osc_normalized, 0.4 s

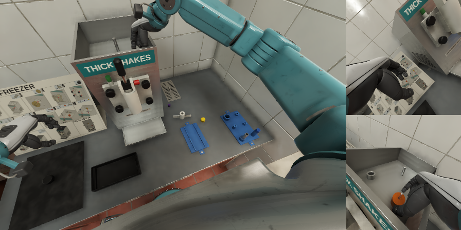R 611 -64 1081, -8 33 -94, 97 26 1, 29, tips 15 16 124, 15 78 126, 6 43 74. L 449 278 969, 31 -5 -95, -94 16 -31, 36, tips 16 -21 124, 24 -72 125, 6 -72 125. Base. Camera 138 -25 1345, 53 -20 -82, -35 -94 0

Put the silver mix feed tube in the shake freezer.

[-0.189, -0.073, 0.435, -0.009, 0.001, 0.190, 0.39, 0.000, 0.000, 0.000, 0.000, 0.000, 0.000, 0.000, 0.000, 0.000, 0.000, 0.000, 0.000, 0.000, 0.000, 0.000, 0.26, 0.000, 0.000, 0.000, 0.000, 0.000, 0.000, 0.000, 0.000, 0.000, 0.000, 0.000, 0.000]
